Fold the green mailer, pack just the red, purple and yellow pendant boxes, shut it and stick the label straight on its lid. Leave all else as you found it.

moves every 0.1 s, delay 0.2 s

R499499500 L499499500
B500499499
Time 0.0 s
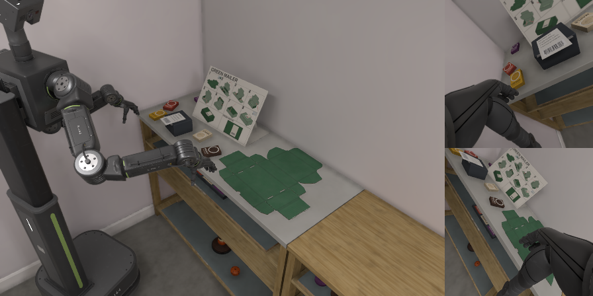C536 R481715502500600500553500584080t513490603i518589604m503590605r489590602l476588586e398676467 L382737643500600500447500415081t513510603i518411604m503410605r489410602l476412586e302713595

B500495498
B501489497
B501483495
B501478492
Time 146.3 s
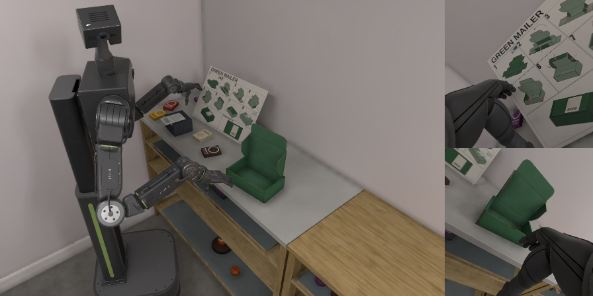C536 R497736509516598508589483542080t513490603i518589604m503590606r490590602l476588586e409714455 L461726681523593528443536426081t513523596i518402599m503401600r489401597l477404580e376727623

L476501550500482501500t501480507i500511504m500507502r500501501l500501501
L484503546499489502500t500499501i500500501m500500501
L494505539498499503500t500498501i500501500m500500501
L505506533496510504500t500509497i500494498m500496499
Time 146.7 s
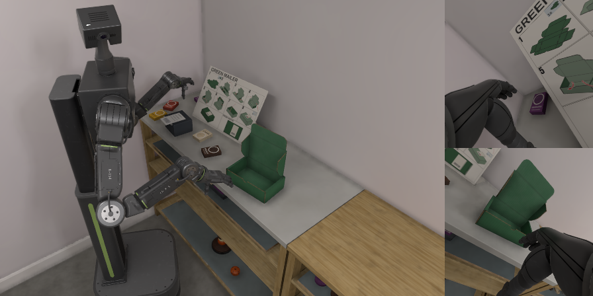C536 R497736509516598508589483542080t513490603i518589604m503590606r490590602l476588586e409714455 L451726700514593533464535414081t513513601i518407601m503405601r489402597l477405580e381727627

L511507529495517504500
L515508527495521504500t500505498
L516508526495522504500
L516508525495522504500
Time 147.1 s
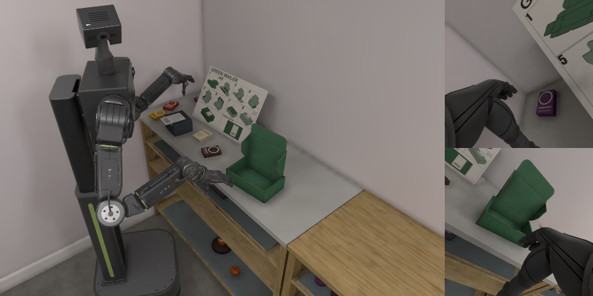C536 R497736509516598508589483542080t513490603i518589604m503590606r490590602l476588586e409714455 L452729713512595527457530415081t513516600i518404601m503403601r489402598l477405581e382723638

L516508525494522504500
L516508525494522504500
L516508525494522504500
L516507525495521503500
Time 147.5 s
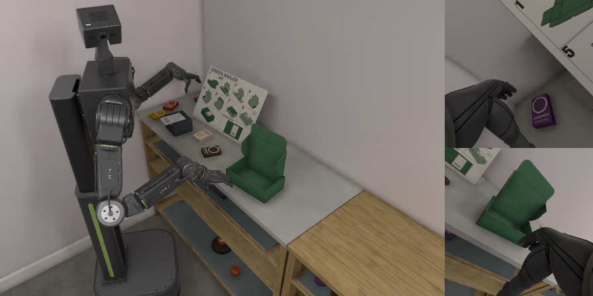C536 R497736510516598508589483542080t513490603i518589604m503590606r490590602l476588586e409714455 L458733722512598518434521428081t513518599i518403600m503403601r489402598l477405581e382715652

L514506522496519503500
L510504517497515502500
L506502510498510501500
L502500505
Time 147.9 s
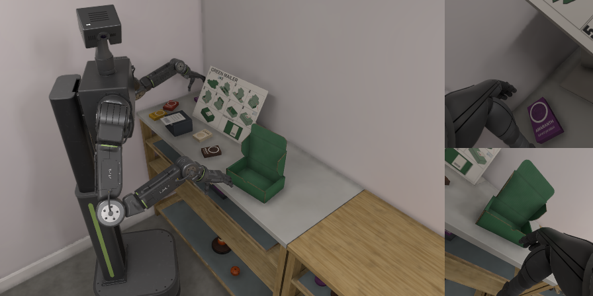C536 R497736510516598508589483542080t513490603i518589604m503590606r490590602l476588586e409714455 L464736730510599508417513446081t513518599i518403600m503403601r489402598l477405581e388705663

hold
hold
hold
hold
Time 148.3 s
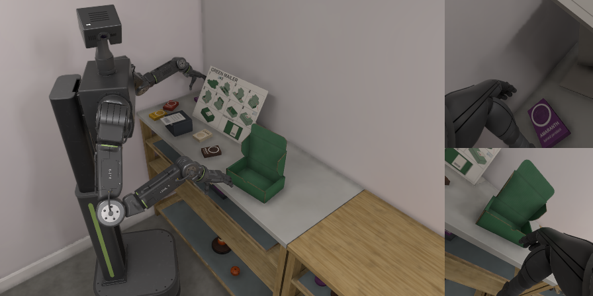C536 R497736510516598507589483542080t513490603i518589604m503590606r490590602l476588586e409714455 L466737733510599505412511454081t513518599i518403600m503403601r489402598l477405581e392701667

hold
L499499498
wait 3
L504509498499500503500t500502499i500498499m500499499r500498499l500498499
L508520497498500505500
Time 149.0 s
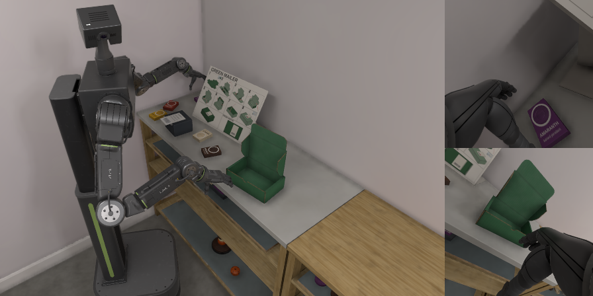C536 R497736510516598507589483542080t513490603i518589604m503590606r490590602l476588586e409714455 L466737733510599505412511454081t513518599i518403600m503403601r489402598l477405581e391701666

L511533497497501507500
L512538497496501507500
L508536497497501506500
L504529497
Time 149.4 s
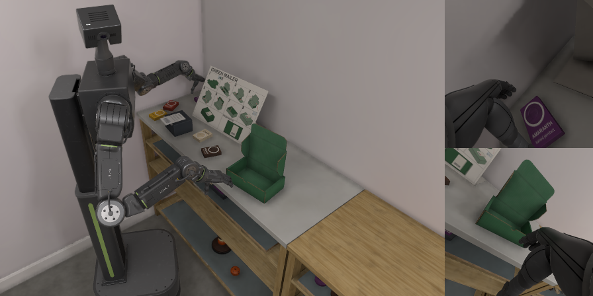C536 R497736510516598507589483542080t513490603i518589604m503590606r490590602l476588586e409714455 L468745732504600502411504454081t513520598i518402599m503402600r489401597l477405581e396701667

L500521498
L499516499
L499509499
hold
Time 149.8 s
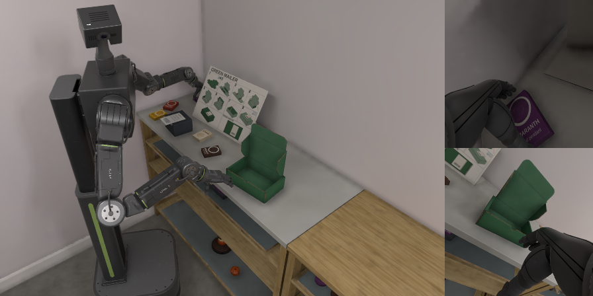C536 R497736510516598508589483542080t513490603i518589604m503590606r490590602l476588586e409714455 L470756732499600500411499454081t513520598i518402599m503402600r489401597l477405580e403700666

hold
Lt500498501i500506503m500503502r500504502l500507505
Lt500495502i500508504m500505503r500507504l500510507
Lt500496503i500508504
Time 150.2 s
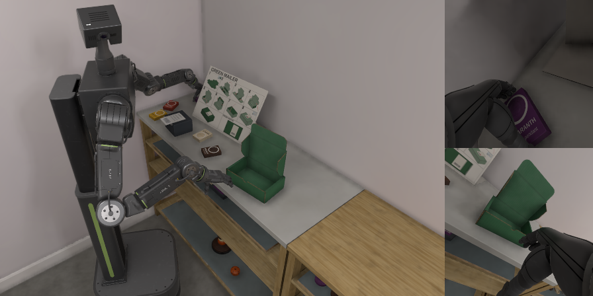C536 R497736510516598507589483542080t513490603i518589604m503590606r490590602l476588586e409714455 L470758732499600500411499454081t513520598i518402599m503402600r489401597l477405580e404701665

Lt500497502i500506503m500505503r500506503l500504503
Li500504502m500505503r500506502l500504502
Lt500495502i500502501m500505502r500506501
Lt500495503i500499500m500505501l500499500
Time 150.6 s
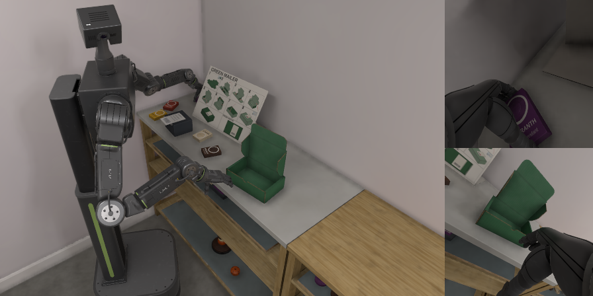C536 R497736510516598507589483542080t513490603i518589604m503590606r490590602l476588586e409714455 L470757732500600500411499454081t513515601i518410604m503407604r489408602l477415588e404701665

Lm500505500r500505500l500499500
Lt500500499m500505500r500505500l500502501
Lm500501500r500499500l500504502
Lt500490503i500504501r500501500l500501500
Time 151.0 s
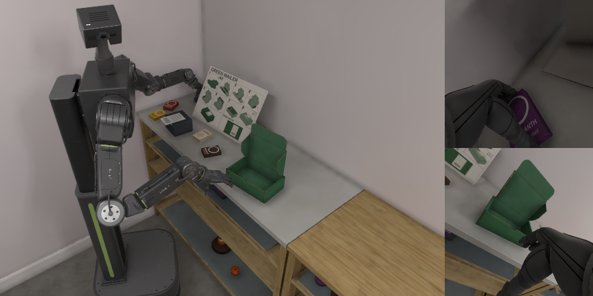C536 R497736510516598508589483542080t513490603i518589604m503590606r490590602l476588586e409714455 L470757732499600500411499454081t513514602i518410604m503413605r489414602l477416588e404701665

Lt500483506i500506502m500501501
Lt500486505i500504501m500501500l500498499
Lt500488504i500503501
Lt500490503m500502500r500503501
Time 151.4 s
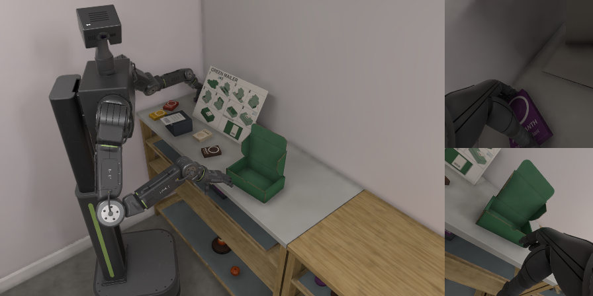C536 R497736509516598508589483542080t513490603i518589604m503590606r490590602l476588586e409714455 L470757732499600500411499454081t513513602i518411604m503413606r489414602l477420590e404700665

Li500504501
hold
Lt500488503m500502500
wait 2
L499493500t499487503i500504501r500502500
L499485499t499485504i500505502m500502501
L498474497501498499500
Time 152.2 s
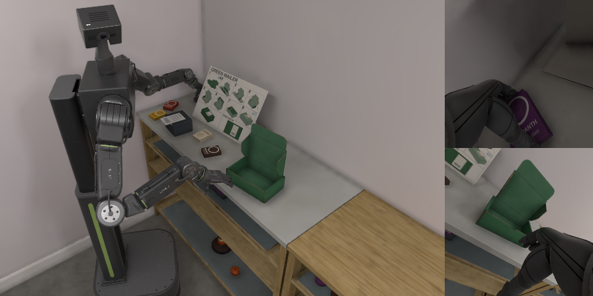C536 R497736509516598508589483542080t513490603i518589604m503590606r490590602l476588586e409714455 L470757732500600500411500454081t513512603i518411604m503414605r489415602l477418589e404701665

L496468491501496499500t500483504i500506502m500504501r500503501
L490469480503491497500
L484474468504486495500
L480479459506483494500
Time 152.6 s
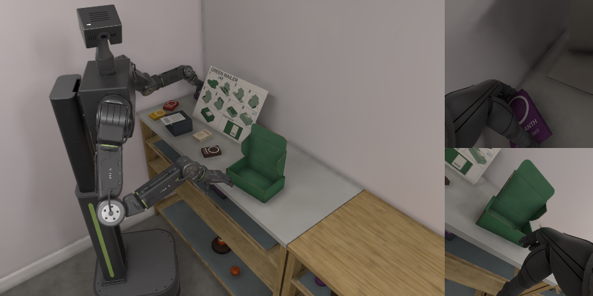C536 R497736510516598507589483542080t513490603i518589604m503590606r490590602l476588586e409714455 L470750731500600501412500452081t512511603i518411604m503413606r489413602l477418589e399701666

L478481455506481493500i500508502
L477483454506480493500
L477483455506479493500
L477483455506479494500
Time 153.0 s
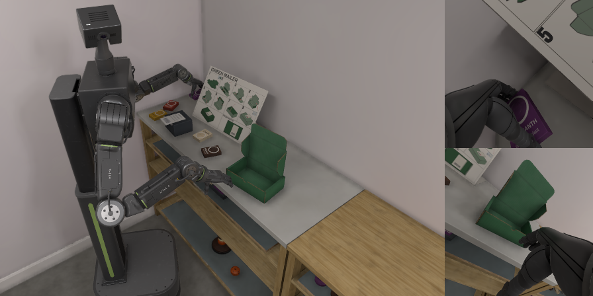C536 R497736510516598507589483542080t513490603i518589604m503590606r490590602l476588586e409714455 L464742719506600508423509437081t513511603i518411604m503413606r489414602l477418589e383710658

L478483455506480494500
L482484454506483494500
L489485454506489494500
L502487453505500494500
